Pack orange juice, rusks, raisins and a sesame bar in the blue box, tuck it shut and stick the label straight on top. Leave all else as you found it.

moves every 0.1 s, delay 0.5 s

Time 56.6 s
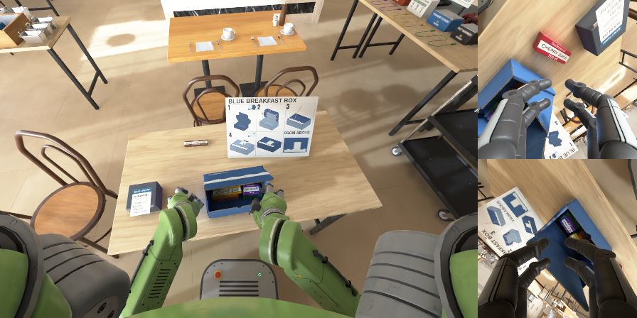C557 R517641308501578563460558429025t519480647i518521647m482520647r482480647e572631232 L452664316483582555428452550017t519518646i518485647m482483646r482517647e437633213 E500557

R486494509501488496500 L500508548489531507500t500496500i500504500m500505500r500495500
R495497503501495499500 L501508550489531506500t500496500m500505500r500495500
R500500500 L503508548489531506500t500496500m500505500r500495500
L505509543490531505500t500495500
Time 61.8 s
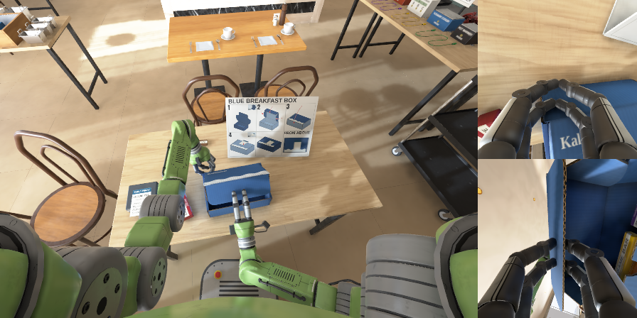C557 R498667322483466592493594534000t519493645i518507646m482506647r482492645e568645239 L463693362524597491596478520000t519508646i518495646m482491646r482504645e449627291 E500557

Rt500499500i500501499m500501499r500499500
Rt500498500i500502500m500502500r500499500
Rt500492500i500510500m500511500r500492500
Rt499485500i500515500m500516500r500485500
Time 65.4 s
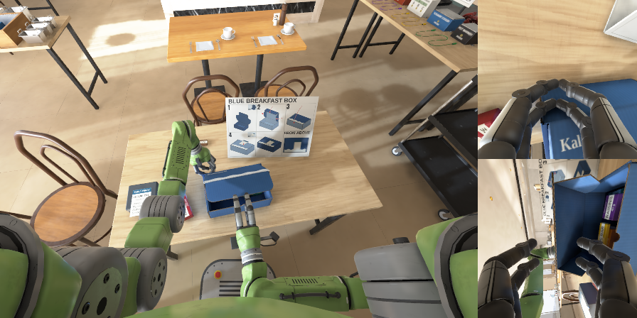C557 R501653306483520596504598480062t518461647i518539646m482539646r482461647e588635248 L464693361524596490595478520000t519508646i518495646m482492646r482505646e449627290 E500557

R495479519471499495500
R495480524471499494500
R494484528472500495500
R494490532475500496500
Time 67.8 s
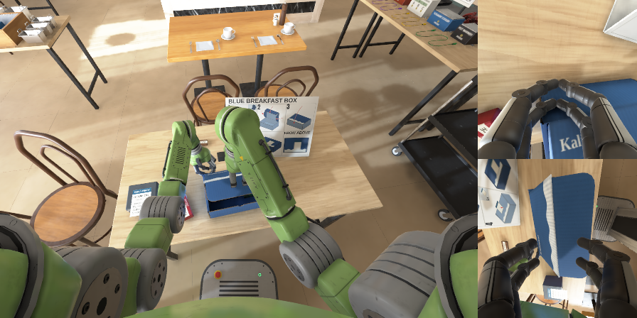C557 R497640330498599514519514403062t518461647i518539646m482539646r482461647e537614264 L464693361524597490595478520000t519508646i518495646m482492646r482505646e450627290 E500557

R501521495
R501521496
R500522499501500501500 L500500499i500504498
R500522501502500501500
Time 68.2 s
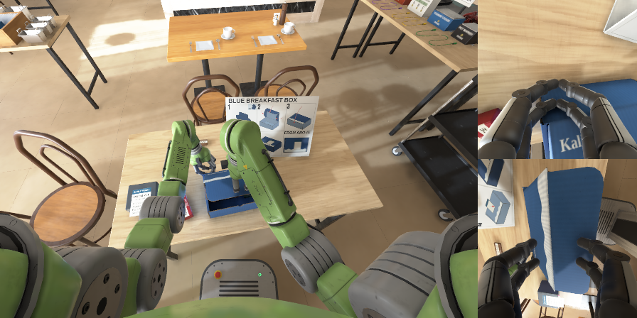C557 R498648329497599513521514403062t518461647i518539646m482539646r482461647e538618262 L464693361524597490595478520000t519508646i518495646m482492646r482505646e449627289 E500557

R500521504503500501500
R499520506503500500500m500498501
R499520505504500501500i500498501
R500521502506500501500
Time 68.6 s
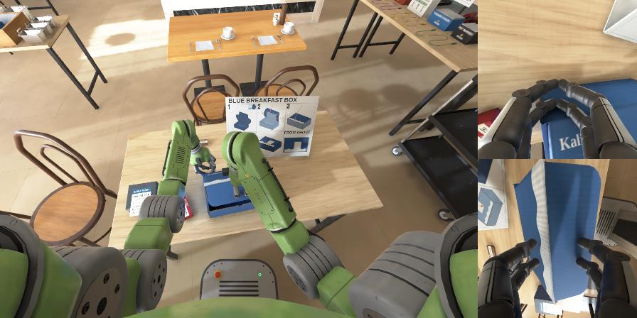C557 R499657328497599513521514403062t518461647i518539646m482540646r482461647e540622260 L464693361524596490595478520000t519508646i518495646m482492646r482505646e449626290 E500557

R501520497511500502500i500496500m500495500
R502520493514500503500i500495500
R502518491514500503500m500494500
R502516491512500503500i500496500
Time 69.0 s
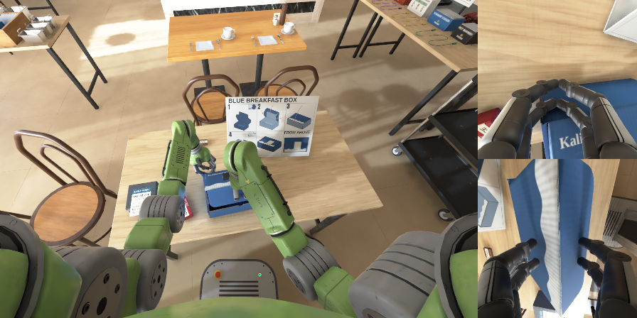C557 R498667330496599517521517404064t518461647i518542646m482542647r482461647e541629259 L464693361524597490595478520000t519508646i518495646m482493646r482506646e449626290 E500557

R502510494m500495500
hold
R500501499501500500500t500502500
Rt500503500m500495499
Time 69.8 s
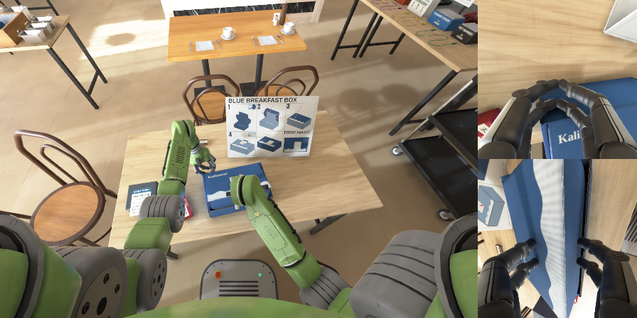C557 R499677328492592538520539410064t518459647i518539647m482540647r482459647e550636244 L464693361524596490595478520000t519508646i518495646m482493646r482505646e449626290 E500557

R504513487488498497500r500504500 L496489506500497500500i500503498
R504514485487499497500r500505500 L491480512501495500500
R503516488489500497500t501504500i500501500m500498500 L493484510500496500500
R502517492492500498500t501503499m500502500r500506499 L500492503t500498499r500498499
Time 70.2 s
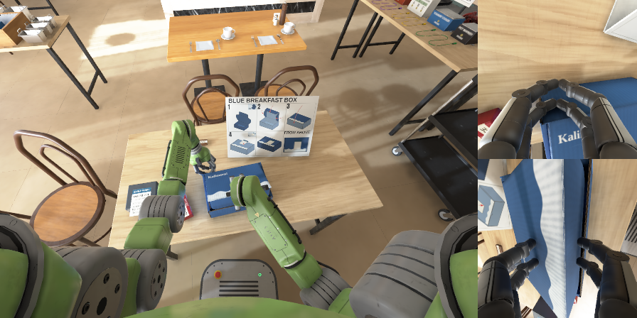C557 R499677327492592537520538410064t518459647i518539647m482539646r482459647e550636244 L464693361524597490595478520000t519508646i518495646m482493646r482505646e449626290 E500557

R501512495495500499500t500501500i500502500m500504500 L519492496498501502500t500503500i500497500m500497500r500504500
R501502497t500503500i500497500m500497500 L537486492496503504500t500513500i500486501m500486501r500515501
R499489495501500500500t499508500i500491500m500490500r500509501 L547483489494504505500t500518500i500479501m500479501r500522501
R495476492507500502500t500512500i500488500m500488500r500512501 L549484489494505505500t500515500i500481501
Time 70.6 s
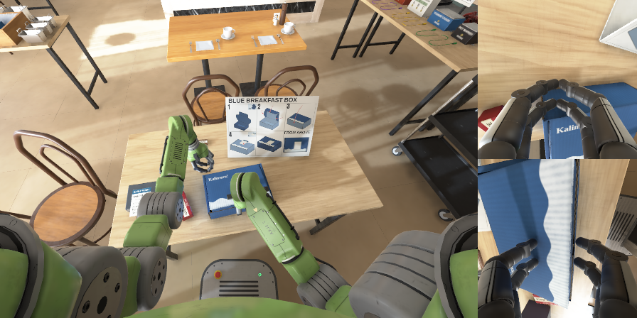C557 R500684322495598521523522405058t518463647i518537647m482535647r482460647e548636247 L462687364525597492594478525000t519508646i518495646m482493646r482506646e448624292 E500557

R486474485518500505500t500512500i500488500m500488500r500512501 L549485488494505505500i500489500m500490500r500511500
R476481477528501506500t500512500i500488500m500489500r500512500 L548485488494505504500t500502500m500497500r500503500
R465488474533501506500t500505500i500495500m500495500r500512500 L547484487494504504500
R457492475534501505500t500504500i500494500m500495500r500506500 L547485488494504504500m500501500r500499500
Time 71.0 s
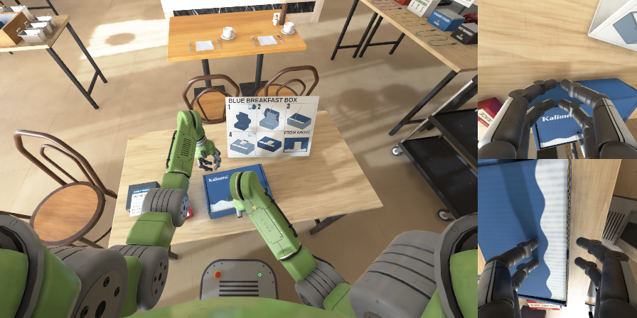C557 R501686320496598518523518404057t519464647i518537647m482536647r482462646e548636248 L472684362521597487596482523011t519515646i518488646m482486646r482513646e452623293 E500557

R452500475533504504500t500501500i500498500m500499500r500501500 L547486489494505504500t500499500
R451507475532508505500t500512496i500483494m500483494r500515494 L546486490494504504500i500501500r500499500
R457511477528509507500t500501500i500498500m500499500r500502500 L539488490495503503500m500501500
R466511480522508507500m500501501 L530490492496503502500
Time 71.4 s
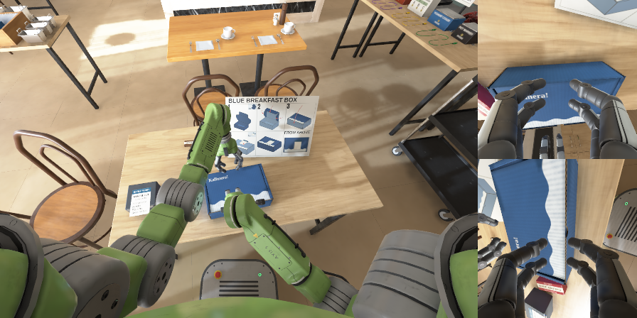C557 R491676313490585551519552417026t519480647i518522647m482521647r482477647e560637239 L494677357512596476598492517037t519527646i518474647m482473647r482527647e465616298 E500557

R481506487512505504500 L517494494m500501500r500499500
R493501494 L506496497m500501500
Rr500499500
hold
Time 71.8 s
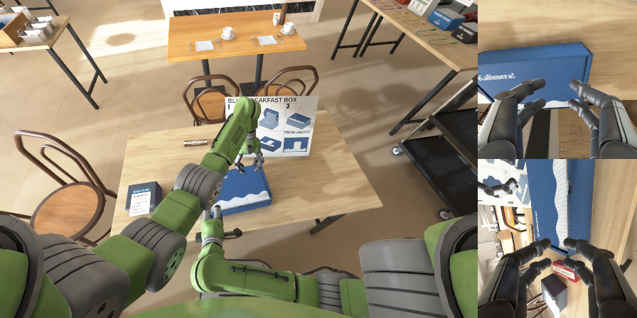C557 R472677304493553584508584447009t519487645i518512644m482511644r482488644e553641246 L513671352504595468599500511035t519526646i518474647m482473647r482526647e477608303 E500557

R500500500500500500500
hold
L499500499
L498500499
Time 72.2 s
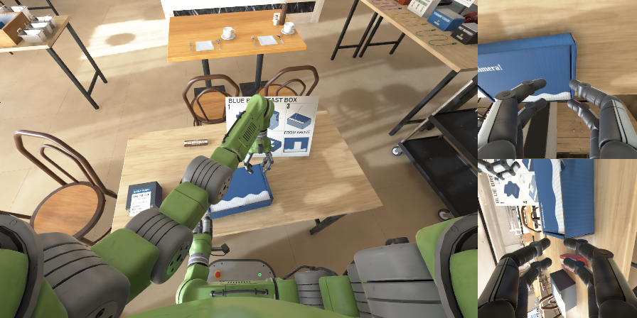C557 R467678301495544590503590456019t519482647i518518647m482518647r482482647e547642247 L518670351503594466600501510035t519526646i518475647m482474647r482525647e480605305 E500557

R500500499
hold
L500499499
hold
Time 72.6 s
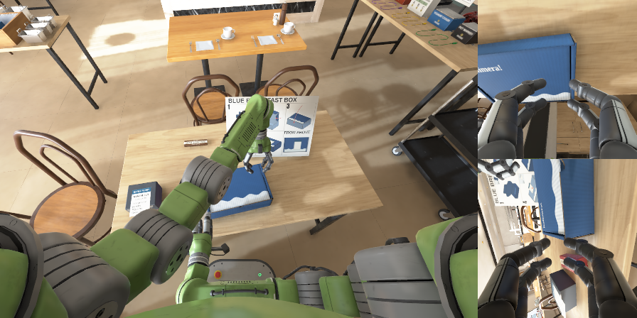C557 R467678301495544590502590456019t519482647i518518647m482518647r482482647e547642247 L517670351503594466600500510035t519526646i518475647m482475647r482525647e480606304 E500557

B500504505
B500514519
B500527536
B500534545
B500532541
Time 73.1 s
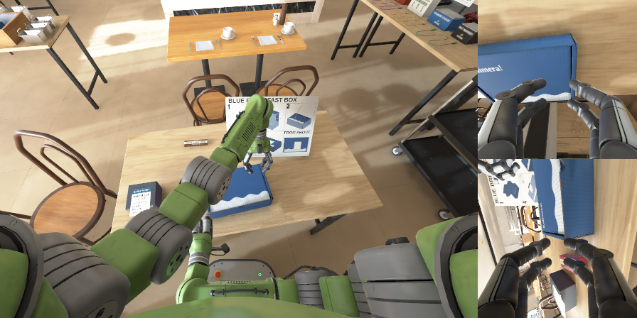C557 R467679301495544590503590456019t519482647i518518647m482518647r482482647e547642247 L517670351503594466600500510035t519526646i518475647m482475647r482525647e480606304 E500557

B500520526
hold
hold
hold
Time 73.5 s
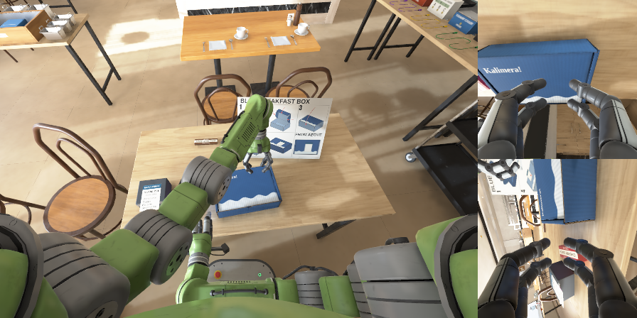C557 R465678301494544590502590456019t519482647i518518647m482518647r482482647e544642247 L515670352503594466600501510035t519526646i518475647m482475647r482525647e477606304 E500557

hold
hold
hold
hold
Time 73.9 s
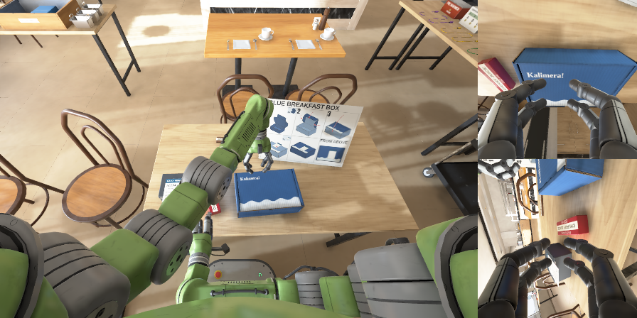C557 R470679301495544590503590456019t519482647i518518647m482518647r482482647e551642247 L519670351504594466600500510035t519526646i518475647m482475647r482525647e483606304 E500557

hold
hold
hold
R488501501 L513502502502500499500
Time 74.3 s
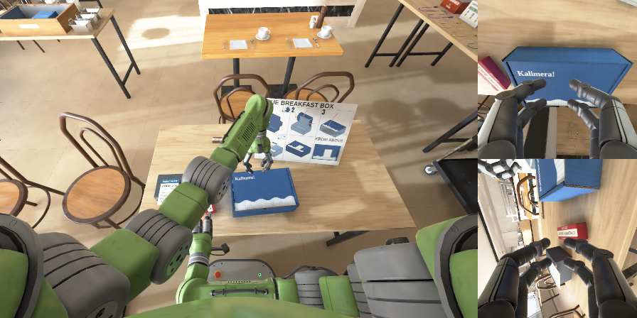C557 R467679301495544590502590456019t519482647i518518647m482518647r482482647e546642247 L517670351503594466600500510035t519526646i518475647m482475647r482525647e479606304 E500557

R470503502 L521503504504500499500
R457504503 L518498501504498505500
R452506504 L510493496503496509500
R450506504 L504491496500499503500
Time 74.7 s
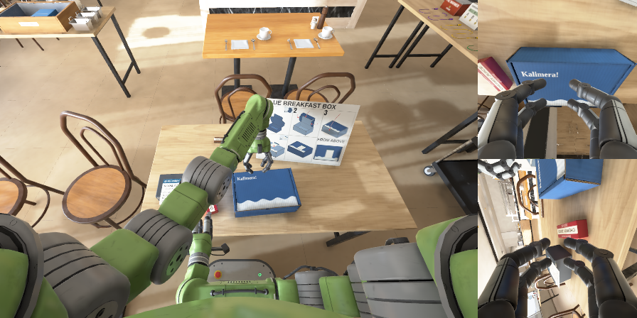C557 R467679301495544590503590456019t519482647i518518647m482518647r482482647e547642247 L517670351503594466600500510035t519526646i518475647m482475647r482525647e480606304 E500557

R450506504 L500492499496502494500
R451507506 L499495500496502493500
R454509509
R469512514499498501500
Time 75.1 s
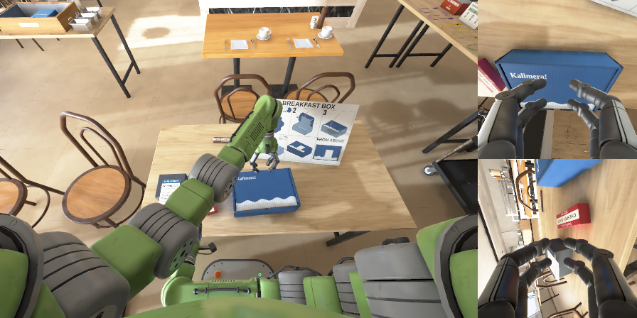C557 R452681303495543590502590457020t519482647i518518647m482518647r482482647e531641246 L524670352498595470599506513035t519526646i518475647m482475647r482525647e486604305 E500557

R487514516
R498511511
hold
hold
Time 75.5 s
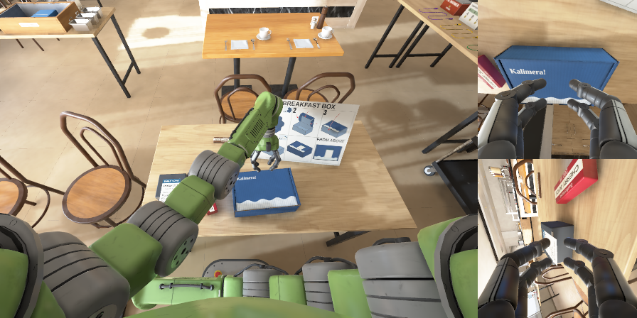C557 R434683306496543590503590457020t519482647i518518647m482518647r482482647e514637247 L524668352503594466599501511035t519526646i518475647m482475647r482525647e484602307 E500557

hold
hold
hold
R499499500
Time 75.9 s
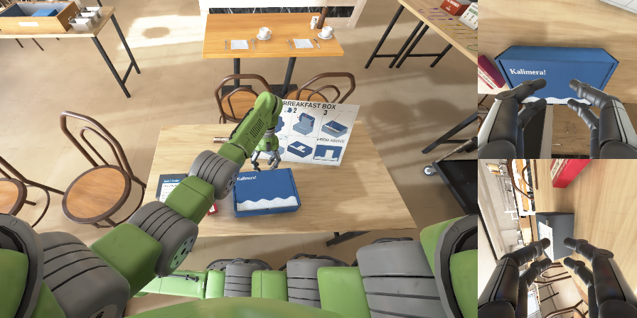C557 R428688311494543590502590457020t519482647i518518647m482518647r482482647e503632249 L525668352503594466599500511035t519526646i518475647m482475647r482525647e485603306 E500557

L500500498
hold
hold
hold
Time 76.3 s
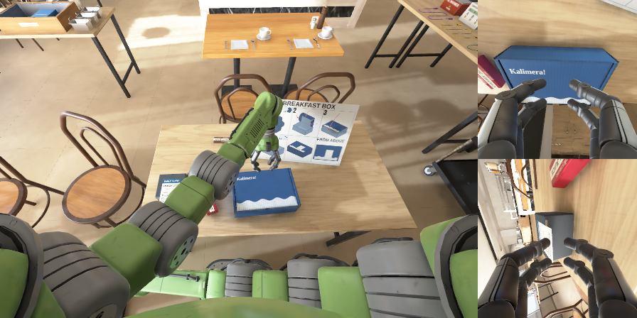C557 R428688311494544590503590456020t519482647i518518647m482518647r482482647e504633250 L525668352503594466599500511035t519526646i518475647m482475647r482525647e484603306 E500557

R498501506500501500500
R497503512500502499500
R497502514
R499501513t500503500i500497500m500497500r500503500 L500499499
R500500512t500505500i500495500m500495500r500505500
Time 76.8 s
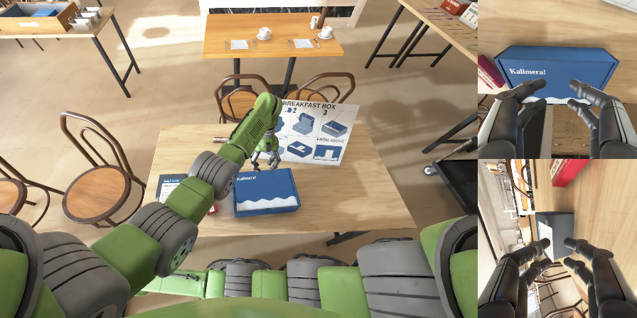C557 R428688311494544590503590456020t519482647i518518647m482518647r482482647e503633250 L524668352503594466599500511035t519526646i518475647m482475647r482525647e484603306 E500557

R500500511t500505500i500495500m500494500r500505500
R500499506t500505500i500494500m500494500r500505500
Rt500505500i500494500m500494500r500505500
Rt500505500i500494500m500494500r500505500
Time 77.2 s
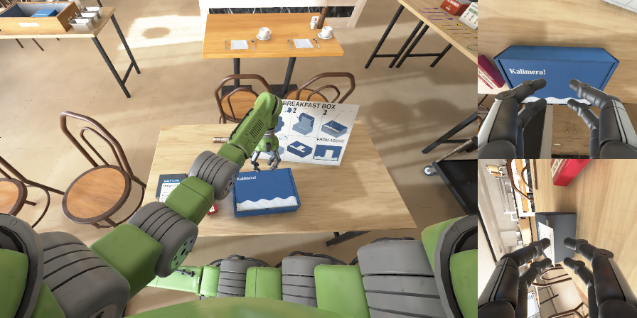C557 R427689316496544590503590456020t519482647i518518647m482518647r482482647e499630252 L524668352503594466599500511035t519526646i518475647m482475647r482525647e484603306 E500557

Rt500505500i500494500m500494500r500505500
R501500499t500500499i500495500m500495500r500506500
R501500500t500506497i500492496m500492496r500509496
R501495501t500507497i500491495m500491495r500510495
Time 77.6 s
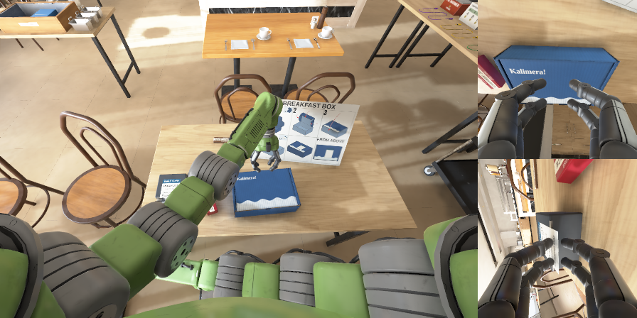C557 R426689320496544590503590456008t519488647i518512647m482511647r482488647e498630253 L524668352503594466599500511035t519526646i518475647m482475647r482525647e484603306 E500557

R501489502t500508497i500491495m500490495r500511494
R501485503t500508497i500491495m500490495r500512494
R500484505501500500500t500508496i500490494m500489494r500513493
R500482507503500500500t500509496i500489494m500488494r500514493
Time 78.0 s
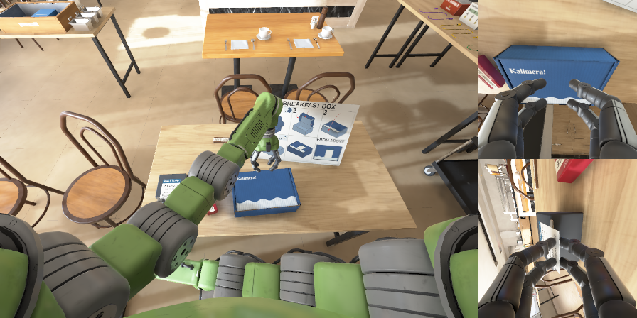C557 R426689320496544590503590456000t519491647i518507647m482507647r482491648e499630254 L524668352503594466599500511035t519526646i518475647m482475647r482525647e484603306 E500557

R500480508504500501500t500509495i500488494m500487493r500515492
R500478509504500501500t500510495i500486494m500486493r500516492
R499475510504500500500t500511494i500485493m500485492r500517491
R500474510505500500500t500512494i500484492m500484492r500518490
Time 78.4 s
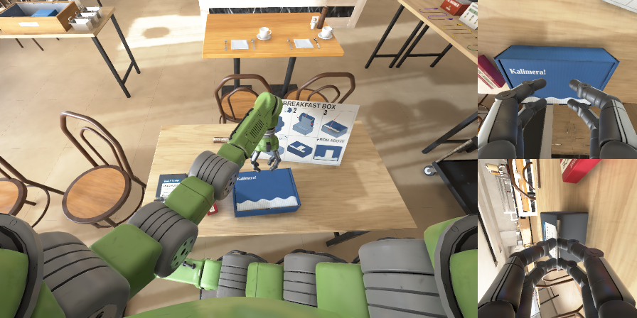C557 R427685321496544590503590456000t519493646i518505646m482505646r482493646e501630254 L524668352503594466599500511035t519526646i518475647m482475647r482525647e484603306 E500557

R503472509505500500500i500483491m500483491r500520489
R518479507t500513493i500482490m500482490r500521488
R535486505t500514493i500481490m500481490r500522488
R548493505
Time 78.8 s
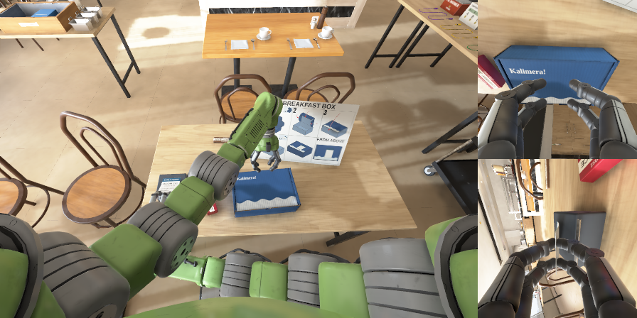C557 R426676325495540592502592460000t519493646i518505645m482504645r482493646e502631255 L524668352503594466599500511035t519526646i518475647m482475647r482525647e484603306 E500557

R554496505500500500500
R557498505500499500500
R556498505499499500500
R555498504499500500500
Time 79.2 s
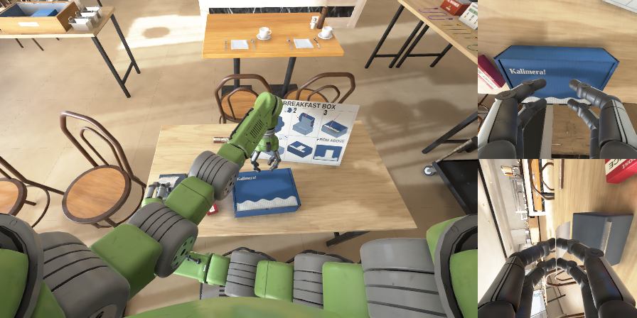C557 R431666329495536593503593464000t519494645i518505645m482504645r482493646e512634254 L525668352503594466599500511035t519526646i518475647m482475647r482525647e485603306 E500557

R555498503498500500500
R556498503497500500500
R556498502497500499500
R555497501496500499500
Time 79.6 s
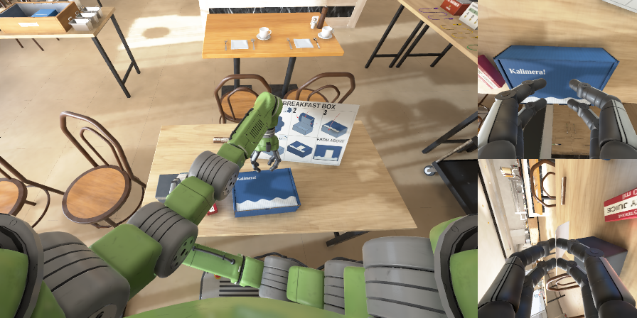C557 R453664331493537593503593463000t519494646i518505645m482504645r482493646e533641251 L524668352503594466599500511035t519526646i518475647m482475647r482525647e484603306 E500557

R555497500496500499500
R555497500495500499500
R555498499494500499500
R555498499494500499500t500515492r500522487
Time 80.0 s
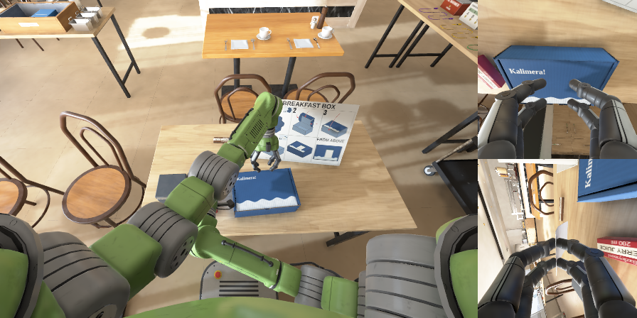C557 R476664333492541591503591459000t519494646i518505645m482504645r482493646e554641244 L524668352503594466599500511035t519526646i518475647m482475647r482525647e484603306 E500557

R553497498494500499500
R547497498494500499500
R538497499496500499500
R522498499498500500500
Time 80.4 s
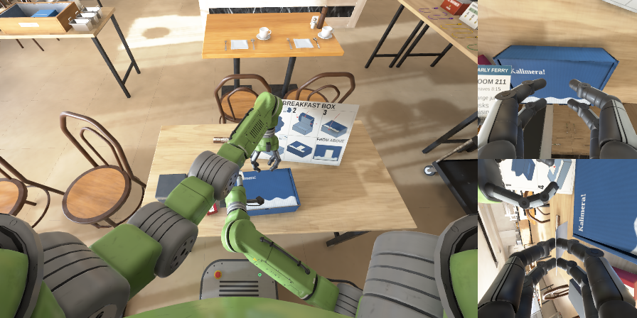C557 R497663334492547588505588453000t519494646i518505645m482504645r482493646e565638235 L524668352503594466599500511035t519526646i518475647m482475647r482525647e484603306 E500557

R507499500
R500500500
hold
R499501499500501499500
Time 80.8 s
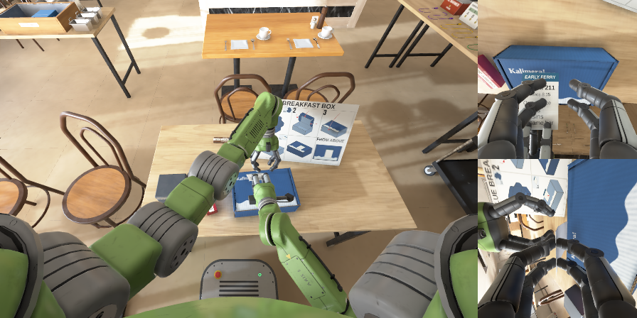C557 R521662334491556582506583444000t519494645i518505645m482504645r482493646e566631215 L524668352503594466599501511035t519526646i518475647m482475647r482525647e484603306 E500557

R498508499
R498515499500502500500
R499517494
R499516489 L499500498
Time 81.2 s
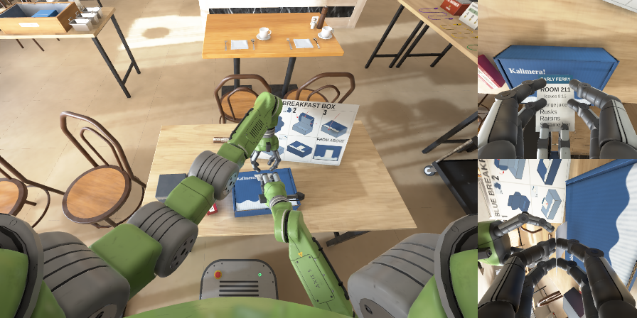C557 R525662334491557582506582443000t519494645i518505645m482504645r482493646e565630213 L524668352503594466599500511035t519526646i518475647m482475647r482525647e484603306 E500557

R500516486 L499505493
R500516487 L499511488
R500517488 L499514486500501499500
R500515489 L499512487
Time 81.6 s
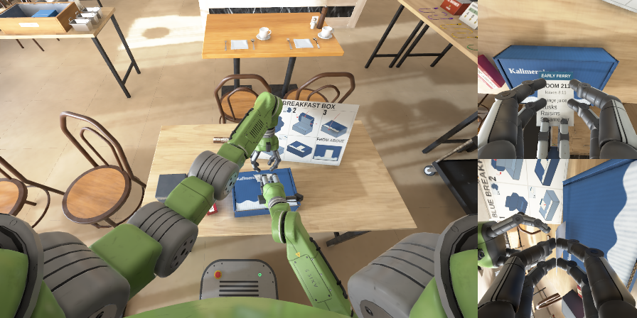C557 R525665334493557582505582443000t519494645i518505645m482504645r482493645e565631214 L524668352503594466599500511035t519526646i518475647m482475647r482525647e484603306 E500557

R499509493 L498507492
R499504497 L498502496
hold
hold
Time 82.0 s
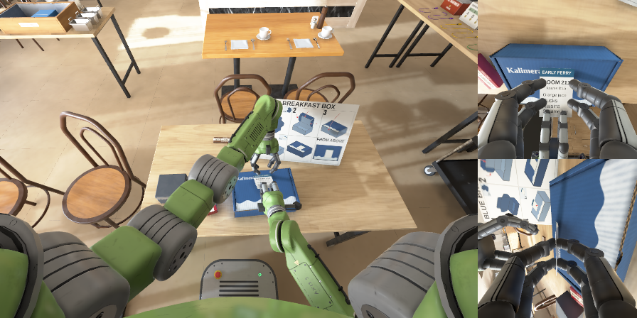C557 R526673329493557582505582443000t519494645i518505645m482504645r482493645e570630211 L524671349503594466599500510035t519526646i518475647m482475647r482525647e483607303 E500557

hold
Ri500482491r500523487
hold
hold
